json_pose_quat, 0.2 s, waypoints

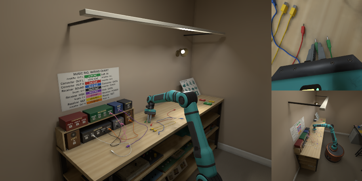R 715 -280 17, -16 50 -85, 95 31 0, 10. Camera -100 1122 733, 55 -80 -24, -82 -57 -1
{"arm": {"position": [0.715, -0.280, 0.017], "rotation": [0.222, -0.567, -0.777, -0.161], "gripper": 0.010}}

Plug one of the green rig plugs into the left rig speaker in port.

{"arm": {"position": [0.714, -0.280, 0.032], "rotation": [0.208, -0.566, -0.781, -0.165], "gripper": 0.000}}
